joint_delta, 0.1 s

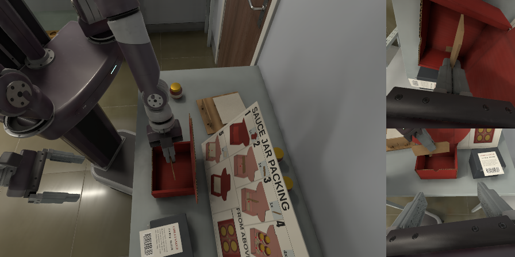R joints 80 -1 42 137 73 51 -6, 248 -288 221, 70 33 -63, 51 -85 12, 94. L joints -36 35 24 95 65 9 -83, 430 -124 129, 23 -34 -91, 83 55 0, 6. Torso joints 772. Base. Camera 572 -323 734, -16 46 -87, 94 33 1

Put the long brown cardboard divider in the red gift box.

R501493504497495502506500 L514532500455490544427494 T499 B500500500
